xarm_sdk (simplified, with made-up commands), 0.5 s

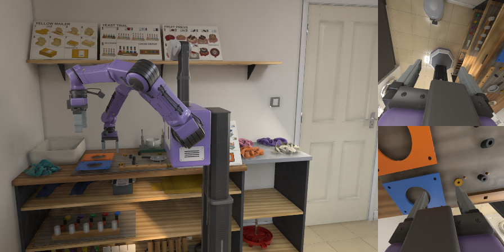R 438 -467 954, 0 0 -100, -100 1 0, 70. L 499 98 1208, 0 0 -100, 0 -100 0, 94. Base. Camera 273 1319 1417, -18 -97 -17, -98 18 0
right.set_servo_cartesian([438.0, -467.2, 953.9, -179.9, -0.3, -90.8])
right.set_gripper_position(631)
left.set_servo_cartesian([498.8, 97.5, 1207.5, -179.9, 0.0, 0.0])
left.set_gripper_position(850)
base.move(0.0, 0.0, 0.0)

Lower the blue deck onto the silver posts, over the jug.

right.set_servo_cartesian([464.2, -428.1, 941.0, -179.6, 0.0, -90.8])
left.set_servo_cartesian([498.7, 97.5, 1207.5, -180.0, 0.0, 0.0])
base.move(0.3, 0.0, 0.0)
